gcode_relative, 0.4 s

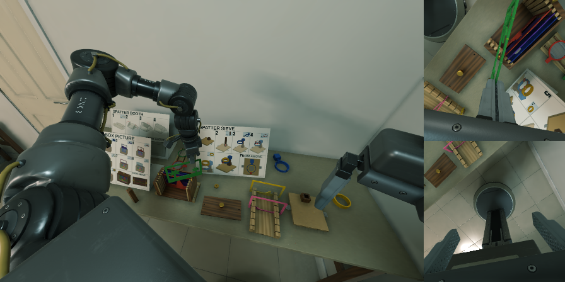R 309 -73 567, 0 0 -100, 0 -100 0, 110. L 446 390 278, 0 0 -100, 59 81 0, 1. Base. Head 36 40. Camera 120 50 779, 62 44 -65, 58 -81 0

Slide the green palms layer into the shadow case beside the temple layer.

T2 G91 G1 X-22.0 Y52.6 Z-16.7 A-0.4 B0.0 C-26.1 S0.2
